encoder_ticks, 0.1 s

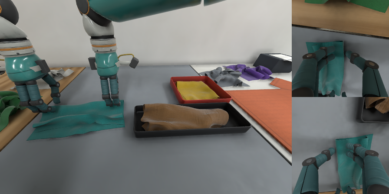R joints 89 6 -77 53 -96 83 57, 466 102 30, -8 -1 -100, -99 -12 8, 27, tips 0 -22 146, 12 21 146, -12 22 146. L joints 80 69 -89 99 -88 68 53, 439 296 29, -7 -1 -100, 99 13 -7, 26, tips 0 22 145, 12 -21 147, -12 -21 146. Torso joints 481. Base. Head 0 38. Camera 194 0 248, 79 0 -62, 0 -100 0
3056,2111,1172,2648,961,2990,2701,27,0,-22,146,12,21,146,-12,22,146,2953,2835,1035,3172,1043,2823,2650,26,0,22,145,12,-21,147,-12,-21,146,481,0,0,2048,2049,2480

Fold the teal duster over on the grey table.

3054,2110,1171,2646,960,2988,2700,27,0,-23,146,12,22,146,-12,22,146,2952,2834,1035,3170,1041,2821,2649,27,0,23,146,12,-22,147,-12,-21,147,481,0,0,2048,2048,2480
